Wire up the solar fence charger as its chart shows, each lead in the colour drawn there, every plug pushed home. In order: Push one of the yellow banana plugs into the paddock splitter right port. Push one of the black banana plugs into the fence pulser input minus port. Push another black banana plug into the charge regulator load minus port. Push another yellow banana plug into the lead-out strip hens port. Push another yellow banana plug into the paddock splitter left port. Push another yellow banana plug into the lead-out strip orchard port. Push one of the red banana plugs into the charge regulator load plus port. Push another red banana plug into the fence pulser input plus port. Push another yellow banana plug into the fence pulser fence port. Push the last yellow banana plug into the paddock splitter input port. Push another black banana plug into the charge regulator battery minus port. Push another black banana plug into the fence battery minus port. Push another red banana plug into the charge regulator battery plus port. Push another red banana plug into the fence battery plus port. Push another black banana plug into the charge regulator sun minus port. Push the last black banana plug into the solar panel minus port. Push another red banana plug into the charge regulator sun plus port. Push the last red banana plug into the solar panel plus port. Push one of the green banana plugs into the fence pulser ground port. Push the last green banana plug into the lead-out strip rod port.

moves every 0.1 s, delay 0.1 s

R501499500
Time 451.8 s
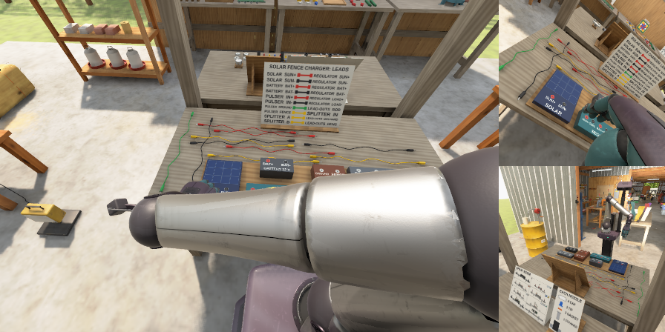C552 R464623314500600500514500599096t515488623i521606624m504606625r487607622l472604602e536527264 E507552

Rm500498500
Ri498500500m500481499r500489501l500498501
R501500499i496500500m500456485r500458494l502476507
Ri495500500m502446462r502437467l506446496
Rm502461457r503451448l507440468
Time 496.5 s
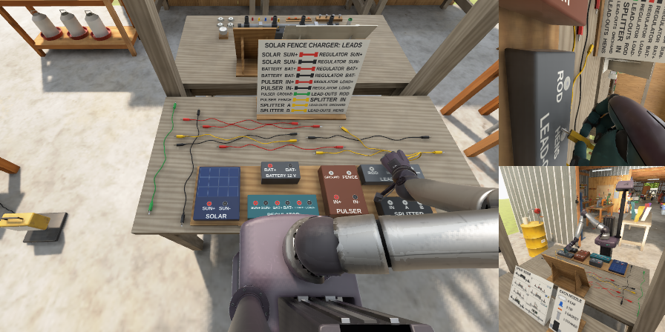C562 R644679350574562527462506592000t518535606i519556607m506545563r490543556l478541551e611568266 E500562

R497504499
R499506499
R500507499
R499508499
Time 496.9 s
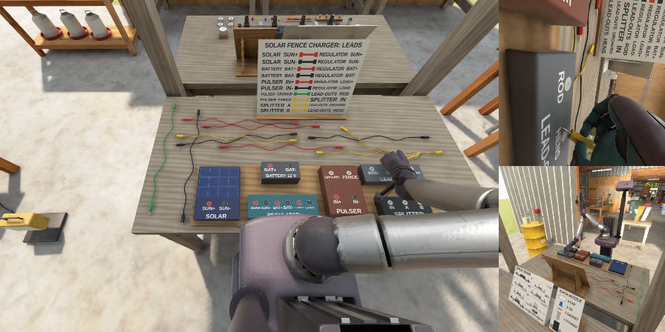C562 R644680350574562527462505592000t517535606i519556607m506545563r490543556l478541551e612569266 E500562

R498509499
R498509498
R498508498
R499506499500500499500
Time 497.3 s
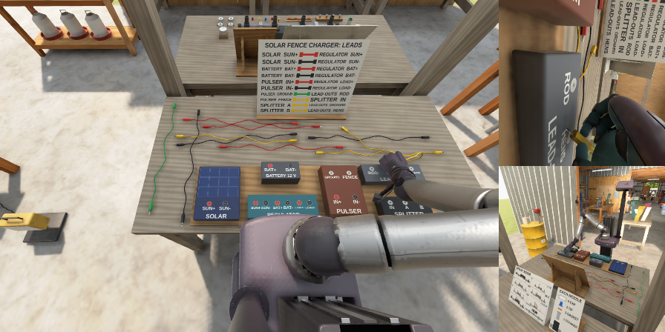C562 R644682349574562526462506592001t515534607i519556607m506545563r490543556l478541551e613570266 E500562

hold
hold
hold
Rt505523487i505478479
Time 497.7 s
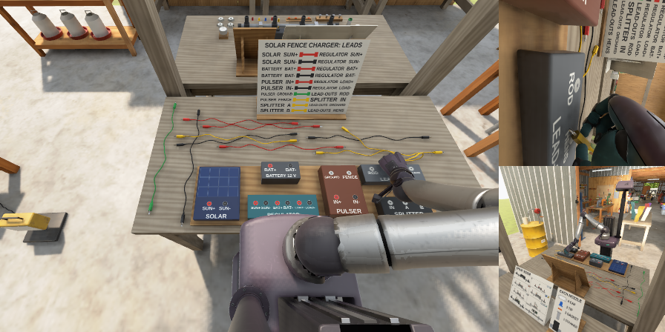C562 R644683350574562526462506592001t515534607i519556607m506545563r490543556l478541551e613571267 E500562

hold
hold
R498493499
R498485502e494490496
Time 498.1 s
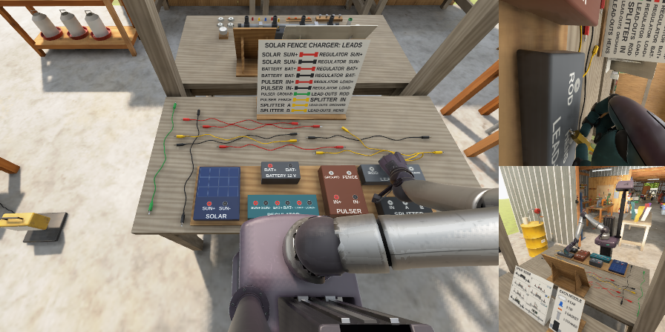C562 R644682349574562526462506592001t515534607i519556607m506545563r490543556l478541551e613570267 E500562

R495480511
R491481525
R483491544499500502500
R479501559498502506500t506523487i505478480
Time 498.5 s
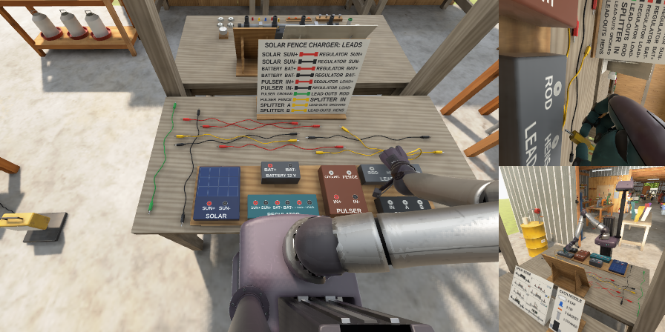C562 R642677357574562526462506592001t515534607i519555607m506545563r490543556l478541551e610565273 E500562

R477508566495505516500
R478508567492508527500
R482506560490511535500
R484504554490511539500
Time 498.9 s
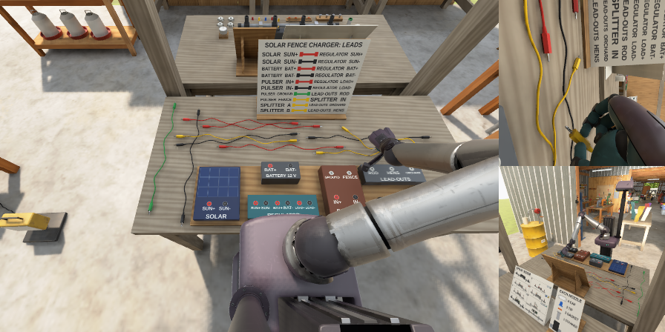C562 R635681378557581515468504595001t518534607i519555607m506545563r490543556l478541551e606566292 E500562

R485505551491511541500
R486507551493511541500e505536534
R485517550495509535500e505546538
R485526547496507527500e503552539
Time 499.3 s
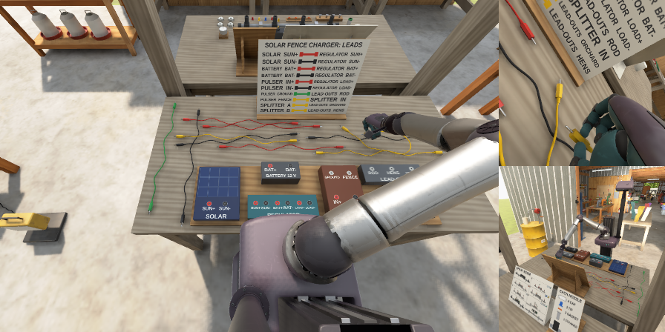C562 R629685396515599502480501598001t518534607i519555607m506545563r490543556l478541551e607576304 E500562

R488532533498504517500t503524486i505479481e503548529
R493531518
R497524505
R498517500
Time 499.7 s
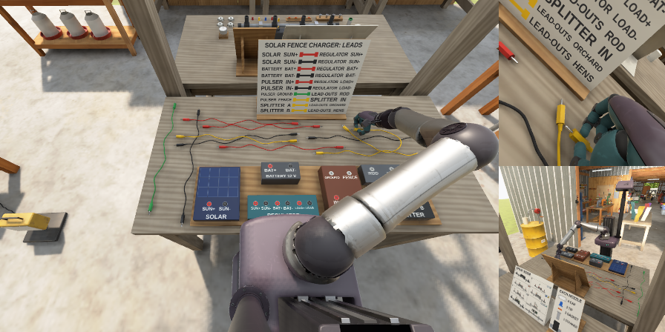C562 R625696404500600500483500599001t518534607i519555607m506545563r490543556l478541551e608590312 E500562

R499509499
hold
hold
hold
